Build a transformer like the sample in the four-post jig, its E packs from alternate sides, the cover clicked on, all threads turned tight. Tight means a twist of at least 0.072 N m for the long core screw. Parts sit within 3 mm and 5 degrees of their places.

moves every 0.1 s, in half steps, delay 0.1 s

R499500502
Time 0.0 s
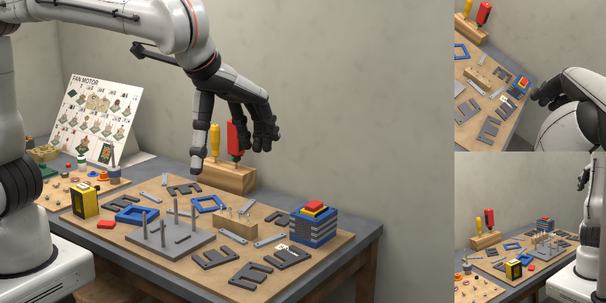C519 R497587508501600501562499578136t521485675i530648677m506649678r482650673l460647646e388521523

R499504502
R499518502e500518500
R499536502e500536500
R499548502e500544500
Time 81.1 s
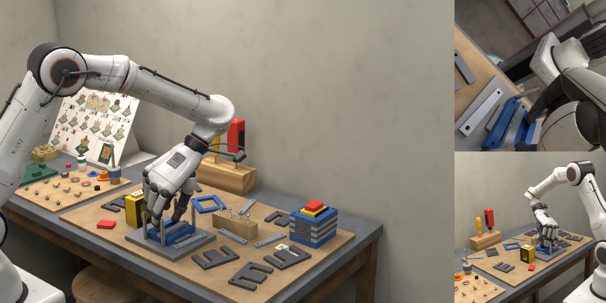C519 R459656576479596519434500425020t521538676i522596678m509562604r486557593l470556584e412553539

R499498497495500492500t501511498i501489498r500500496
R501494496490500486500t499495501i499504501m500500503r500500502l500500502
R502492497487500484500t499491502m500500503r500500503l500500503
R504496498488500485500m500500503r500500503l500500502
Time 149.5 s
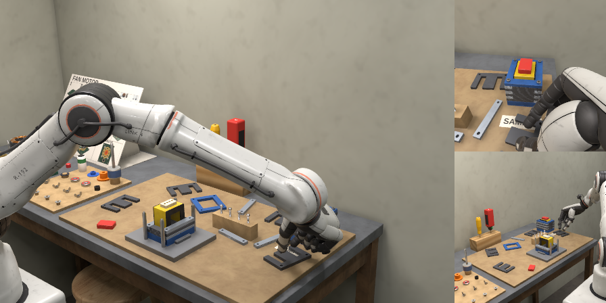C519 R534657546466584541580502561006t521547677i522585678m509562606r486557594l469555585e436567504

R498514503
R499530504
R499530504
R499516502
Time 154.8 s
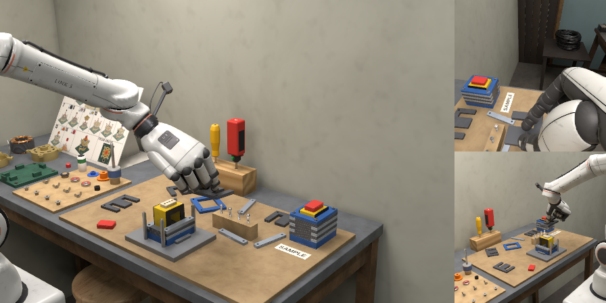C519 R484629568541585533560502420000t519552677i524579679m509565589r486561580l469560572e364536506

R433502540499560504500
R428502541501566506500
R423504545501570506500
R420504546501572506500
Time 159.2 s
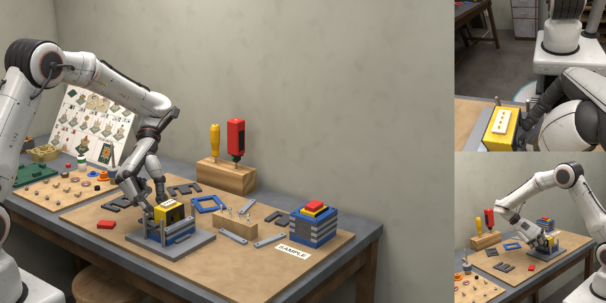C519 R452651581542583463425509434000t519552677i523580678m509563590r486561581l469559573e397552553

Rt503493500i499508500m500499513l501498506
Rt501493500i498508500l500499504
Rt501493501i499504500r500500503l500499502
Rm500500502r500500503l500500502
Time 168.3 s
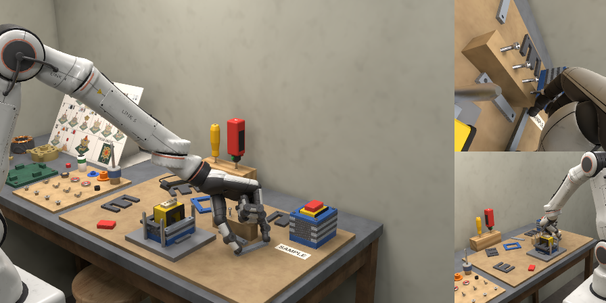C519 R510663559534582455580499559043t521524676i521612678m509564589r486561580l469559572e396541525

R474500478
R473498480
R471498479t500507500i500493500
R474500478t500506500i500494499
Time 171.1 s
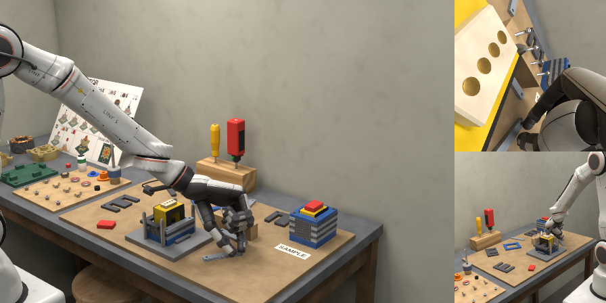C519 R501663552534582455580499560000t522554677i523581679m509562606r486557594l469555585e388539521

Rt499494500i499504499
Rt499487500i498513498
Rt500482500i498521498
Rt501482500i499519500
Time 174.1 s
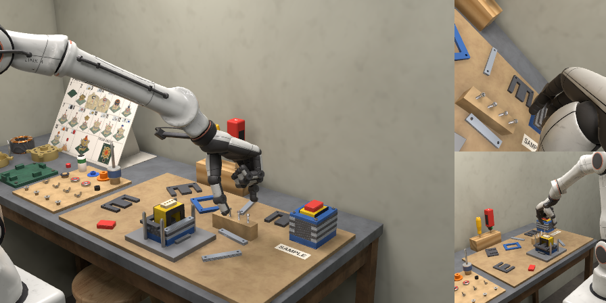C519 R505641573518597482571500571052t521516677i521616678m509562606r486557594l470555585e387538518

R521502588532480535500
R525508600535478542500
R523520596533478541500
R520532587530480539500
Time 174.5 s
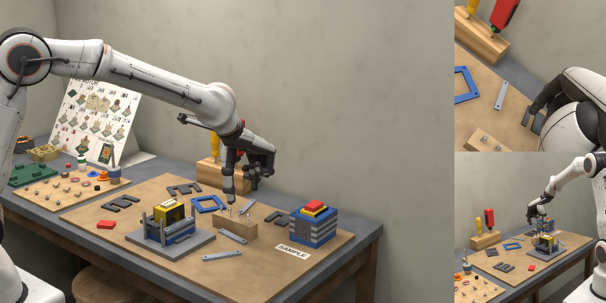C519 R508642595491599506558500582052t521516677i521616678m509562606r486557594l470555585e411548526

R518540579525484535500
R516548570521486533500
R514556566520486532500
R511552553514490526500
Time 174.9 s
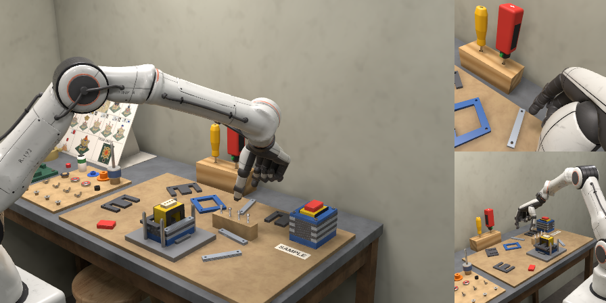C519 R511649610468593517547500588052t521516677i521616678m509562606r486557594l470555585e428562532

R505538537510494518500
R500520519506498509500
hold
R498502499
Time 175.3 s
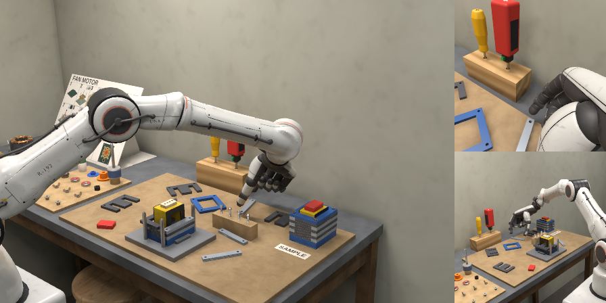C519 R512657619454587521542500591052t521516677i521616678m509562606r486557594l470555585e439577537

hold
hold
hold
R497514501
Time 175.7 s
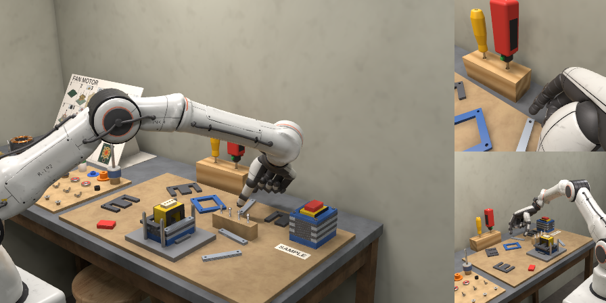C519 R512657619455586521542500591052t521516677i521616678m509562606r486557594l470555585e439577537

R496530502
R497530501501500503500
R498516499
hold
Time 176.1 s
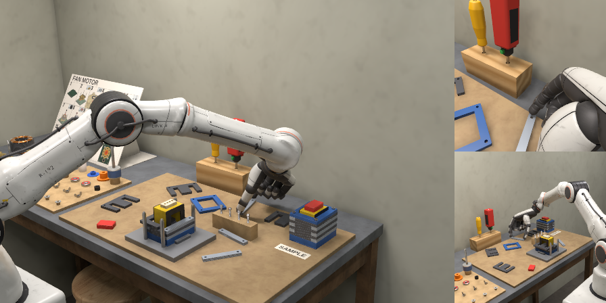C519 R512662619453586522542500591052t521516677i521616678m509562606r486557594l470555585e440580538

hold
hold
Rt500505500i500495500
hold
Rt500505500i500495500
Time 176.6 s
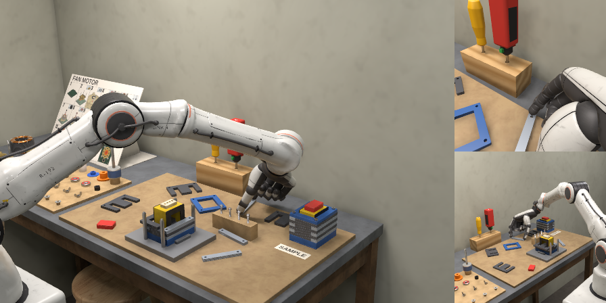C519 R512662619454586522542500591048t522519677i522614678m509562606r486557594l470555585e440579537

Rt500504500i500495500
Rt499504500i499495500
Rt499499500i499495500
Rt499502500i500497500
Rt500510499i501491499m500500497r500500497l500501497
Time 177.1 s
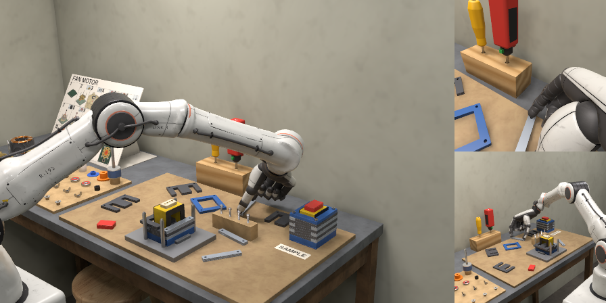C519 R512662619454586522542499591045t522519677i521610678m509562606r486557594l470555585e440579537

Rt501517498i502485498m500499495r500500496l501500496
Rt501520497i502483497r500500496l501501496
Rm500500495r500500496l501501496
Rm501500495r500500496l501501496
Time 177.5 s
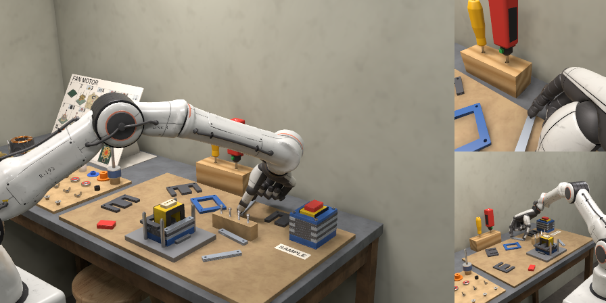C519 R512662619454586522542500591044t522520677i522610678m509561601r486557589l470556581e440579537

Rm501500496r500501496l500501497
Rm500500496r500501496l500501497
Rm500500496r500501496l500501497
Rm500500496r499501496l500501497
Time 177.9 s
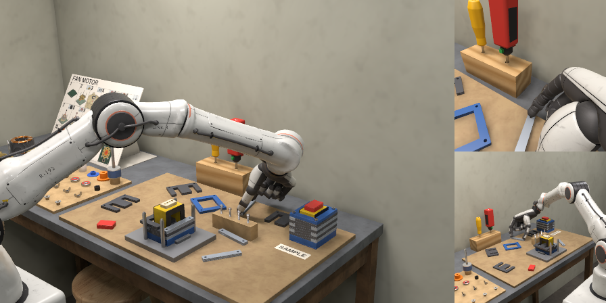C519 R512662619454586522542500591044t522520677i522611678m509561594r486558583l470558575e440579537

R497494501m500501496l500501497
R495488497498502499500r499502498
R492480495498508499500
R485464490500520500500m500502498r500502499
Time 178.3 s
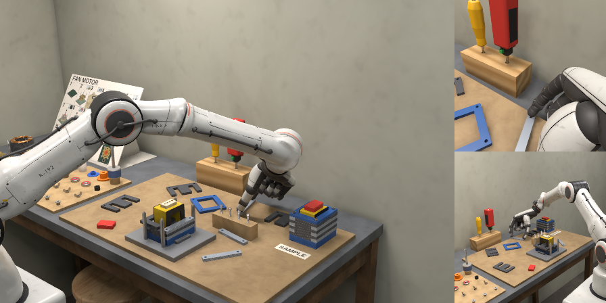C519 R511661619454586523545500590045t522521677i522611678m509562590r485559580l469559573e438577537

R477448485500532500500
R468436479499540497500
R464434479499544497500
R462434478498548499500
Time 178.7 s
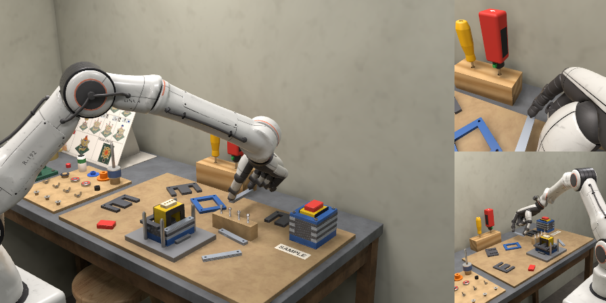C519 R507650616461586533565499576046t522521677i522611678m509564589r486560580l469559572e428562533

R460434477497550501500
R460438477498548499500
R461448479498546499500
R462458482497546501500
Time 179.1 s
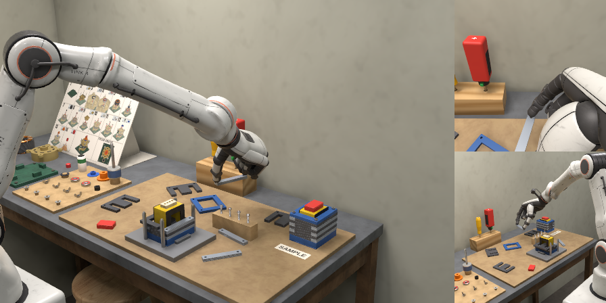C519 R499636611478586547590500543046t522521677i522611678m509564589r486560580l469559572e399542524

R467470485497540501500
R473482487498532499500
R476492489497528501500
R479496491497524501500
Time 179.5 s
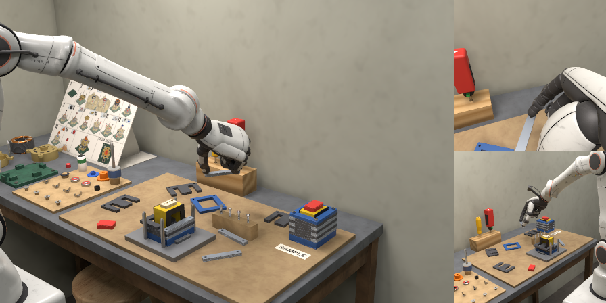C519 R494632608490586550598500519046t522521677i522611678m509564589r486560580l469559572e388538520

R483496494498520499500
R484498495498518499500
R484498495497518501500
R486498493499520502500
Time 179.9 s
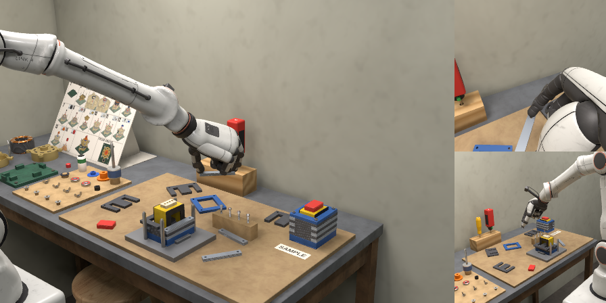C519 R490632607499586551600500503046t522521677i522611678m509564589r486560580l469559572e381537517

R484498495500520500500
R483498494500520500500
R481500492499522502500
R479498491499526502500
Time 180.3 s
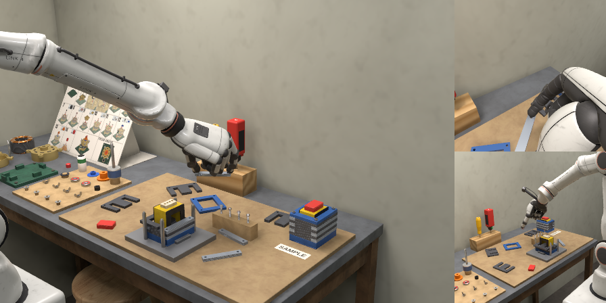C519 R487632605507586550599501486046t522521677i522611678m509564589r486560580l469559572e376536515

R478498490500530500500
R468498486498540499500
R459498483498554499500
R453498481500566500500
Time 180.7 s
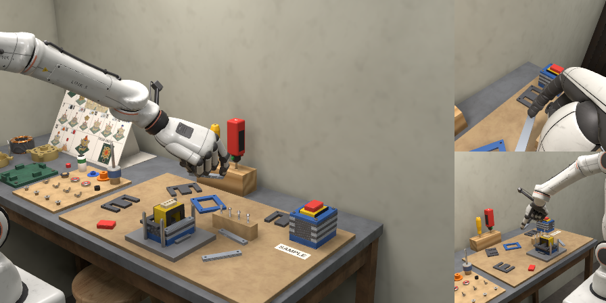C519 R482632602519586547592500462046t522521677i522611678m509564589r486560580l469559572e373536514

R450498482500568500500
R447500482499570502500
R447502482499572502500
R447504482498576503500
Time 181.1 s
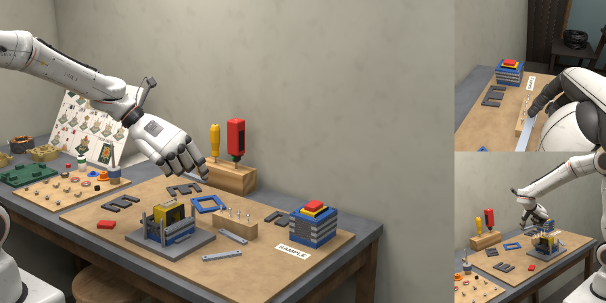C519 R472631597540586532562500422046t522521677i522611678m509564589r486560580l469559572e374536518

R445502481499578504500
R447504482501580503500
R447504482501580503500
R449504483499580504500
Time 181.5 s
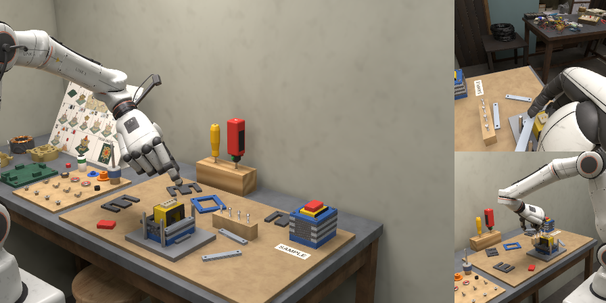C519 R460631591552586502501502400046t522521677i522611678m509564589r486560580l469559572e382541537

R451504480499578504500
R453508481501578503500
R459522483501568503500
R467538485501558503500
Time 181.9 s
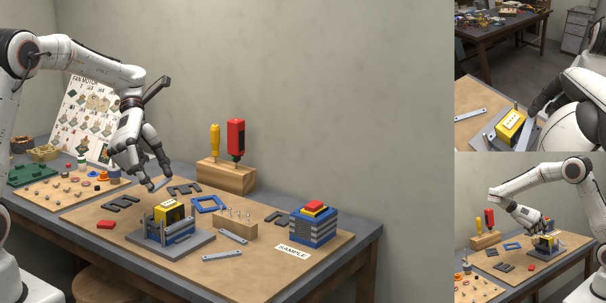C519 R451632587546586478453502412046t522521677i522611678m509564589r486560580l469559572e387546546

R479558489501538503500
R490568493501518503500
R493554496
R497528498
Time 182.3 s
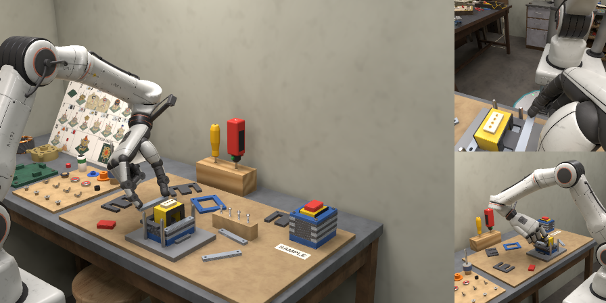C519 R447646585539586467434501425046t522521677i522611678m509564589r486560580l469559572e394551553

R497510498
hold
hold
R501498498
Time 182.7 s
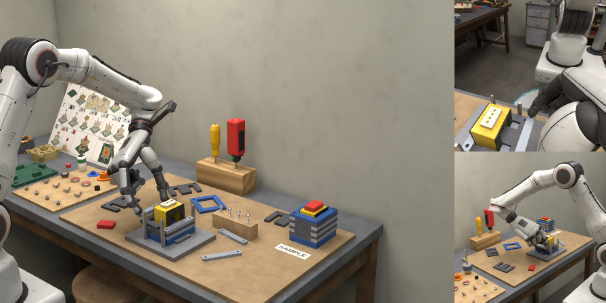C519 R447647585539586467434501425046t522521677i522611678m509564589r486560580l469559572e394551553

R506504494498500499500t500516498i500484498r500501499
R511508490497500498500t500514498i500486498
R508506491t500513499i500487499
R504502493t500512499i501488499
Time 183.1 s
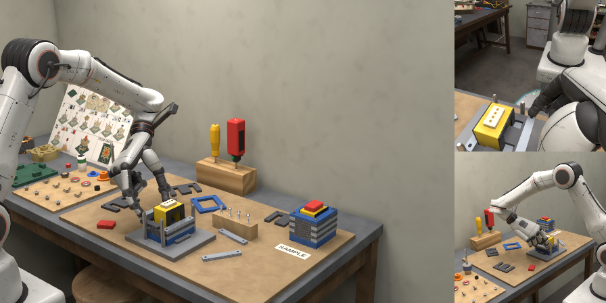C519 R448648584539585466434500425046t521520677i521611678m509564589r486561580l469559572e395552554

R501500496t500511499i501489499
Rt501510499
Ri501490499
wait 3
Ri501491499
R502498497t501509499
hold
R499498497
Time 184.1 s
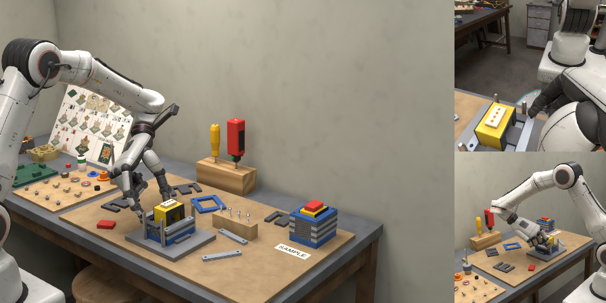C519 R449649583539585466434500425046t522521677i522611678m509564589r486561579l469559572e395552554

hold
hold
Rt500508499i500492499m500499502r499500501l500500501
Rt500503500i500498500m500498507r500497504l501498503
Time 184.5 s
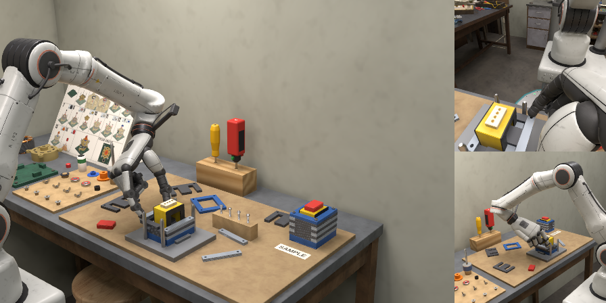C519 R449649583539585466434500425046t522521677i522611678m509564589r486561580l469559573e395552554

Rt500497500i500504500m500499508r500499507l501498506
Rt500495500i500507500m500498511r500498508l501497510
Rt500494500m500499510r500499505
Rt500497500m500500507r500500503l501499505
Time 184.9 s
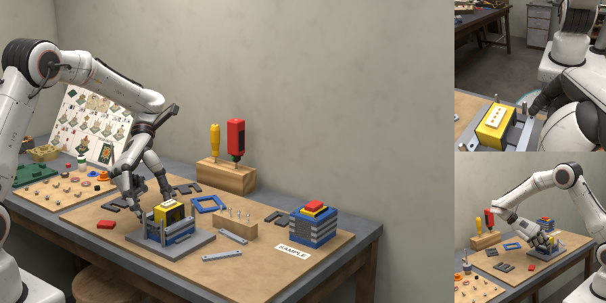C519 R449649583539585466434500425050t521517677i521616678m509561600r486558588l469556581e395552554

Rr500500503
Rr500500503
R499496497r500500503l500500501
R499492497r500499502
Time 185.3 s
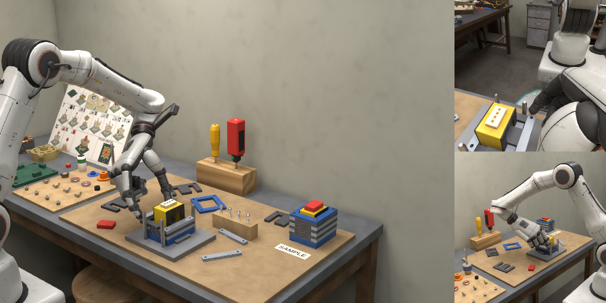C519 R449649583539585466434500425053t521515677i521618678m509562605r486558592l470555584e395552554

R497492501503502502500
R493494507510502511500r500499501
R488502511517500518500t500505500i500496500
R484512513521500523500
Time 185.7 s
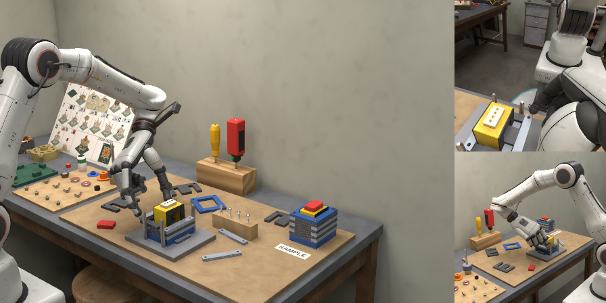C519 R448648585534589470434500425053t521515677i521617678m509562605r486557594l470555585e395551553

R488520507521500523500t500505500i500496500
R499524497520500520500t500504500i500495500
R508518488515500514500t500504500i500495500
R514506483507500507500t500502500r500500499l501500499
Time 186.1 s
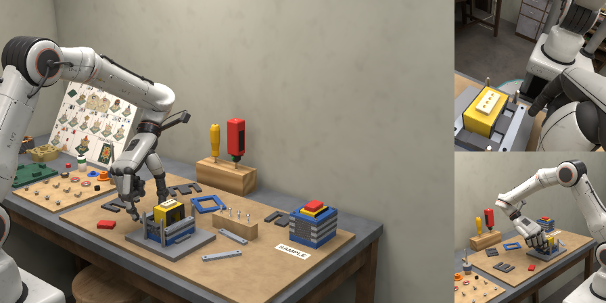C519 R446653587520596483433501425044t521522677i521611678m509562605r486557594l470555585e397550550

R516500482t500507499i500493499m500500497r500501497l501501497
R518498480t500501500i500500499m500500501r499500500l501500500
R514498485r500500501l500500501
R509498489i500503500r500500502
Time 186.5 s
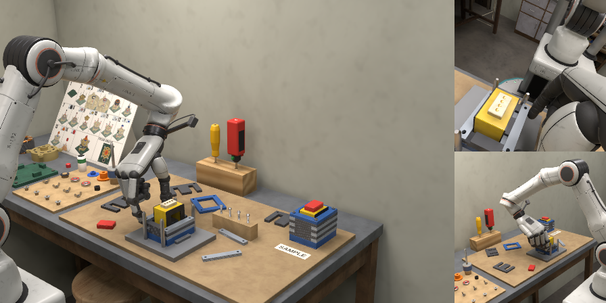C519 R449653584518597485434501425038t521525676i521607678m509562605r486557593l470555584e398550548

R504500493
Rt501499500
Rt501499500i500500501
hold
Rt501499500
R497498501t501497500i500502500
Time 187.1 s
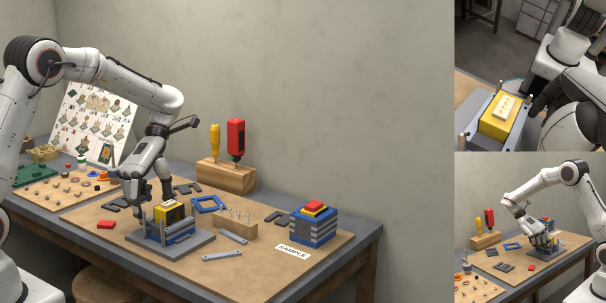C519 R450653583518597485434501425040t521524677i521609678m509562606r486557594l470555585e399550547

R493496503t501496500
R490494508502498501500t501497500
R490496512504498505500t499500500
R481498528510498511500t499497500i500504500
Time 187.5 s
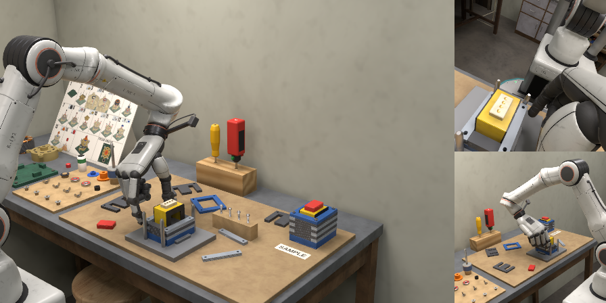C519 R448653584518597486434501425045t522521677i521611678m509562606r486557594l470555585e398550548

R465498554516498520500t499493500i500508500
R450496577523496527500
R442498593527492532500t500496500
R438500598529492536500
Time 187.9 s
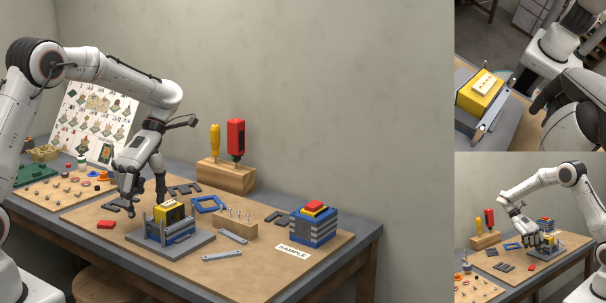C519 R441653596505600496436500424054t521515677i521618678m509562606r486557594l470555585e399551550

R436502602531494537500
R439506597531494537500
R446514587529494533500
R459518566521496526500
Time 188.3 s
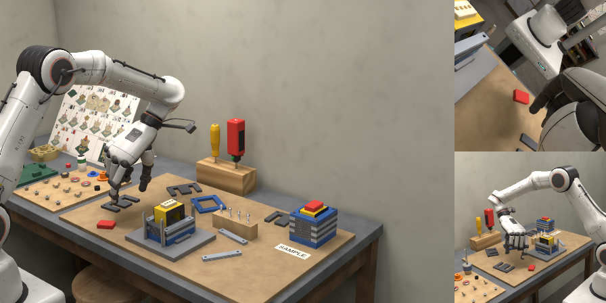C519 R425654621476595517440499420055t521514677i521619678m509562606r486557594l470555585e402559560

R475518539513498516500
R487510516509498508500
hold
hold
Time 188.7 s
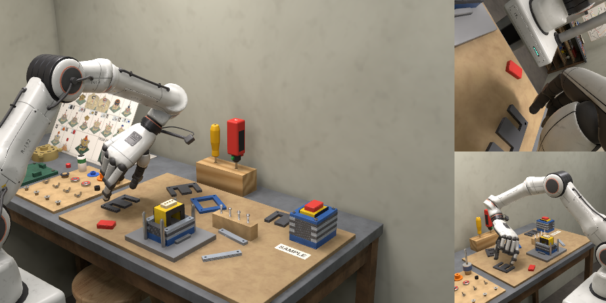C519 R419657629465591524442499418055t521514677i521619678m509562606r486557594l470555585e404562563

hold
R498516499
R497532498501502498500
R497530498
